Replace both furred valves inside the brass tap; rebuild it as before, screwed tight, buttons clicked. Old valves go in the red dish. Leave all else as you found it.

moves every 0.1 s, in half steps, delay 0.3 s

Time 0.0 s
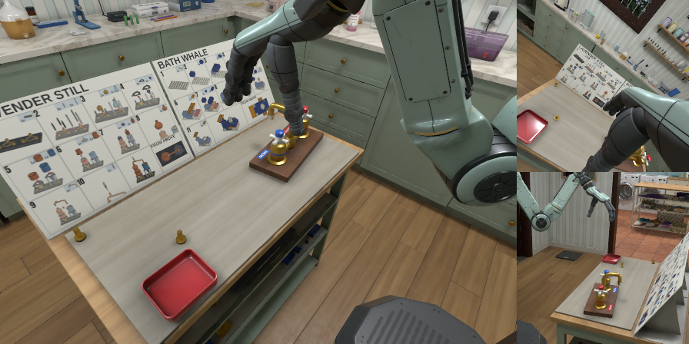C540 R500553352500600500426500567115t519487648i527625649m505626650r484626645e581562332

hold
Rm500498500
Ri497500500m500477498r500488501
Ri495500500m501448482r500451492
Ri493500499m502437455r502431465
Rm502456451r503443438
Rm502482467r504475447
Rm501496487
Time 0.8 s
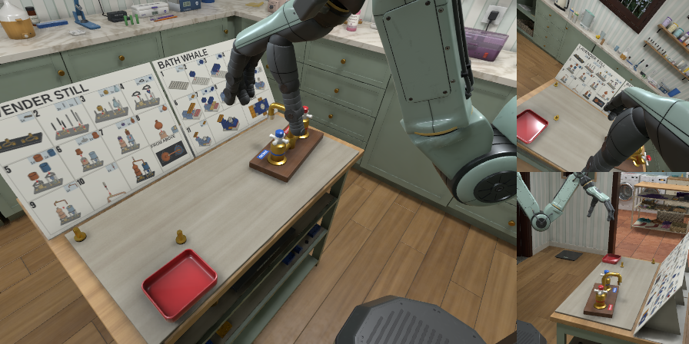C540 R500553352500600500426500567104t519487648i524625649m505596645r484604646e581562332

Rm500499493r500500492
Ri500501500m500500494
R503502512500498500500t500503501i500497500
R507506531500494500500t500507501i500493500
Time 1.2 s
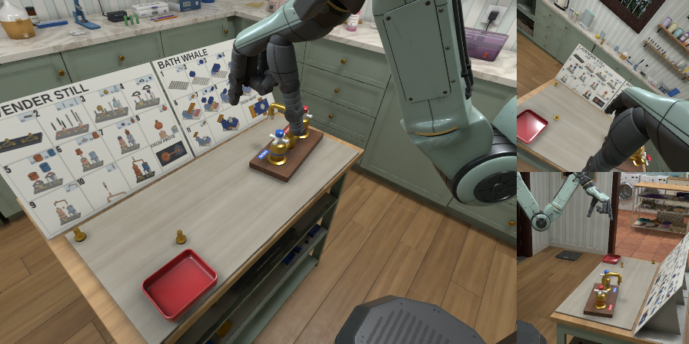C540 R500553352500600500426500567081t520487647i520621650m508553595r487548582e581562332

R512510559500486500500t500510501i500491500
R517514582501476502500t500510500i500491500
R520516594501470502500t500510500i500491500
R524516599501464502500t500510500i500490498
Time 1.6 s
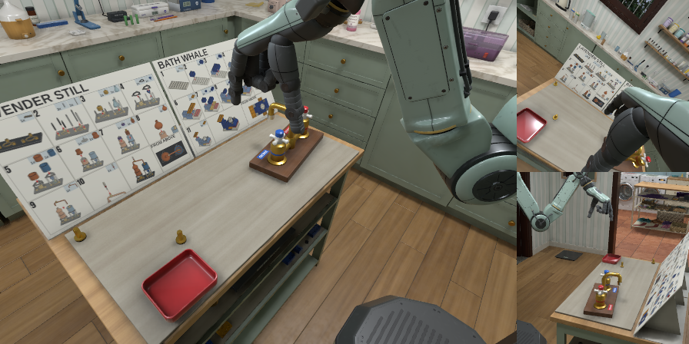C540 R501554355500600500424500565075t520490648i520616650m508553590r487548580e582563334

R524516599501460502500t500510500i500489492
R522518600501458502500t500510495i501490487
R523518604501458502500t500511488i502491484
R524520607501456504500t501509484i501497492
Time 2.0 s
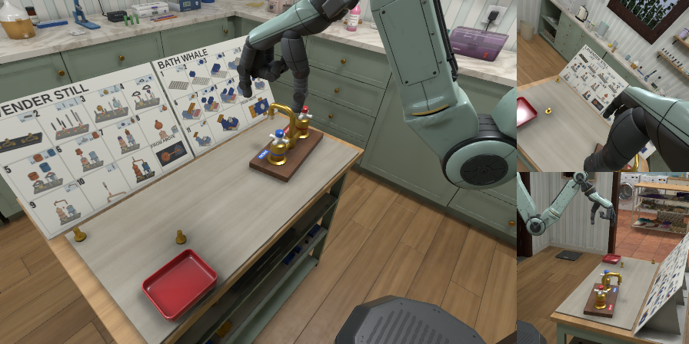C540 R505558375500600500412500547055t520504649i520603649m508553590r487548580e588564345

R524526607501454504500t501505489i501497494
R522538600501456502500t501505491
R517554582501460502500t500504499i500497499m500500499r500500499
R512572559501468502500t500499500i499500500m500499500r499500500
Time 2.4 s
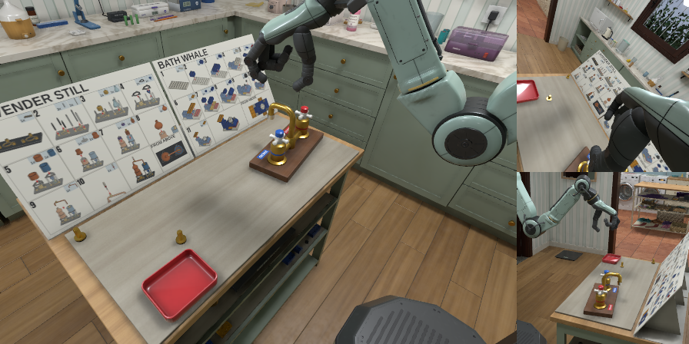C540 R510562398498600500401498515034t521519637i522591633m508553590r487548580e592563359

R508576535501476502500t500500499i500500499m500500501r499500500
R504562515502484501500t501501497i500501499m500500501r500500501
R501542504502490501500r501500500
R502522499i500500501
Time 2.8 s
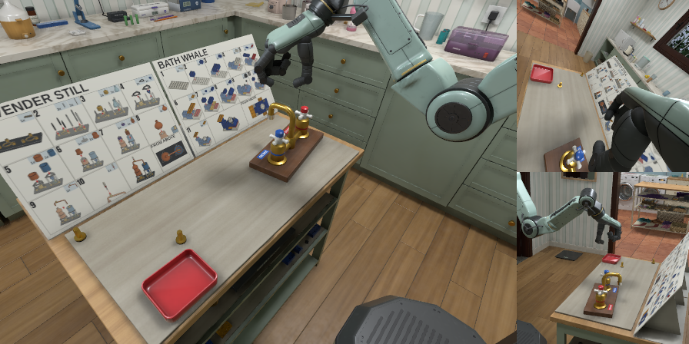C540 R514574417497600499401497484029t521523632i522588631m508552589r487548579e594559370

hold
hold
hold
R499522504t500502500i500497500
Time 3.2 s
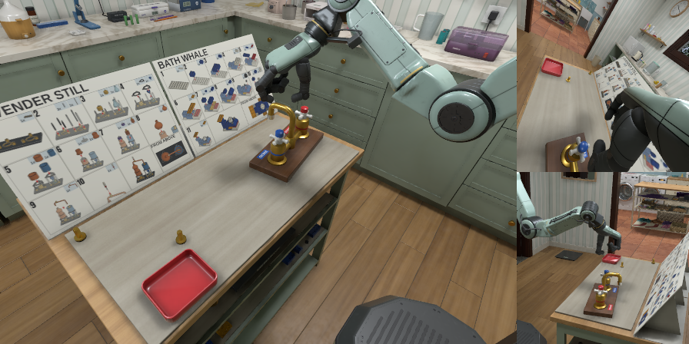C540 R515584419496600499403496476028t522524629i522589630m508552590r487548580e596560370

R498546509i500497499m500500499
R499572511t501509498i502491497m500500497r500501498
R500588508t500502500i500499500m500500499r499500500
R501588504t500505499i500496499m500500499r500500499
